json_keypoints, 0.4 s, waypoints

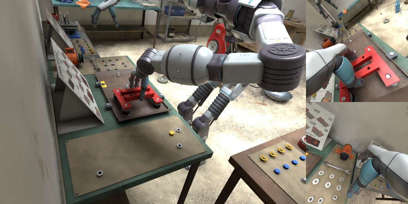R 627 -466 257, 0 0 -100, 99 -15 0, 119, tips 21 -14 152, 30 130 154, 6 130 155. L 616 93 72, 3 0 -100, 0 100 0, 70, tips 22 -14 153, 34 -104 155, 9 -104 154. Base. Camera 979 856 608, -42 -70 -57, -89 44 12
{"right": {"points": [627.1, -465.8, 377.4, 558.4, -455.6, 257.4, 695.9, -475.9, 257.4], "thumb": [21.3, -13.5, 151.9], "index": [29.9, 129.6, 153.6], "middle": [5.8, 130.3, 154.5]}, "left": {"points": [613.0, 92.8, 191.8, 616.5, 137.9, 72.0, 616.4, 48.3, 71.7], "thumb": [22.0, -13.6, 153.3], "index": [34.0, -103.7, 154.6], "middle": [9.4, -103.6, 154.5]}, "base": [0.0, 0.0, 0.000]}

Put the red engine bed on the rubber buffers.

{"right": {"points": [626.2, -465.9, 377.9, 557.6, -455.7, 257.8, 695.1, -476.0, 258.0], "thumb": [21.3, -13.4, 152.0], "index": [30.0, 129.5, 153.6], "middle": [5.7, 130.2, 154.5]}, "left": {"points": [611.6, 92.9, 187.7, 615.3, 130.7, 67.9, 615.3, 55.6, 67.7], "thumb": [24.3, -49.6, 146.3], "index": [32.5, -85.0, 152.6], "middle": [8.1, -85.0, 150.3]}}
